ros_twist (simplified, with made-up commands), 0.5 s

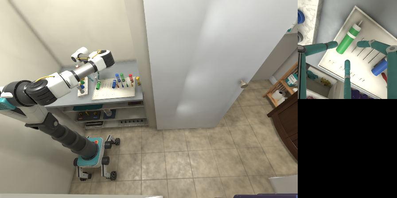R 528 -184 97, -9 3 -100, 9 -100 -4, 52, tips 0 -33 199, 28 16 199, -28 16 199. Base. Camera -407 -776 998, 59 7 -81, -2 -100 -9

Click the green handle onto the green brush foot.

twist: {linear: {x: -0.001, y: -0.003, z: -0.020}, angular: {x: -0.03, y: 0.01, z: -0.03}}
gripper: {position: 0.052}
thumb: {thumb_x: 0.000, thumb_y: 0.000, thumb_z: 0.000}
index: {index_x: 0.000, index_y: 0.000, index_z: 0.000}
middle: {middle_x: 0.000, middle_y: 0.000, middle_z: 0.000}
cmd_vel: {linear: {x: 0.000, y: 0.000}, angular: {z: 0.000}}
